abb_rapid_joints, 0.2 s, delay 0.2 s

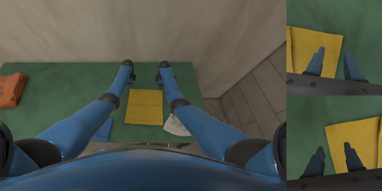R joints -8 36 52 0 -88 -78, 636 -137 931, 0 0 -100, -100 7 0, 44. L joints -11 41 44 0 -85 -83, 647 102 931, 0 1 -100, 100 -7 0, 43. Torso joints 806. Base. Head 0 60. Camera 97 0 1715, 50 0 -87, 0 -100 0
T_ROB_R: MoveAbsJ [-8.0,36.3,52.3,0.1,-88.4,-77.9], vmax, fine, tool0;
T_ROB_R: g_MoveTo 43.7;
T_ROB_L: MoveAbsJ [-11.4,41.0,43.8,-0.3,-84.8,-82.6], vmax, fine, tool0;
T_ROB_L: g_MoveTo 43.3;
Set_torso [806.0];
Set_base [0.0,0.0,0.0];
Set_head [-0.1,60.2];

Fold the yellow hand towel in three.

T_ROB_R: MoveAbsJ [-8.0,36.1,53.0,0.1,-89.0,-77.9], vmax, fine, tool0;
T_ROB_L: MoveAbsJ [-11.4,41.0,44.3,-0.3,-85.2,-82.6], vmax, fine, tool0;
Set_torso [760.7];
Set_base [0.1,0.0,0.0];
